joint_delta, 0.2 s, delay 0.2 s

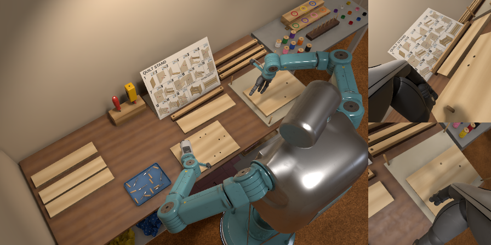R joints 81 49 -89 103 -102 83 -45, 460 -209 1011, -6 58 -81, 16 -80 -59, 96, tips 15 -12 123, 21 104 125, 4 107 125. L joints 36 64 -77 114 -15 -34 80, 441 242 903, 34 -6 -94, -87 35 -34, 0, tips 21 -45 81, 17 -48 124, 6 -44 74. Torso joints 410. Base. Camera -170 630 2397, 43 -27 -86, -57 -82 -2

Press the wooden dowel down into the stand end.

R501500500501500501500499t500501500i500502499m500500500 L478486511421458601613500t500500500i500500501m500500500 B500500500
